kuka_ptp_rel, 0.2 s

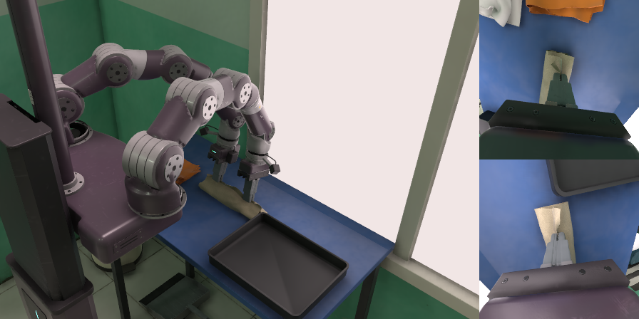R joints -12 61 29 57 0 50 -79, 460 -108 46, -29 -6 -95, -96 0 29, 2. L joints -21 65 23 58 0 49 -68, 464 34 48, -23 9 -97, 97 2 -23, 2. Torso joints 805. Base. Camera -444 -913 1041, 60 56 -58, 69 -72 1

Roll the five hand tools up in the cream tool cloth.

R: PTP_REL {A1 0.06, A2 0.12, A3 -0.13, A4 -0.28, A5 -0.06, A6 -0.18, A7 -0.01}
R: GRIP(0.0)
L: PTP_REL {A1 0.13, A2 0.86, A3 -0.58, A4 -0.90, A5 -0.04, A6 0.63, A7 -0.10}
L: GRIP(0.0)
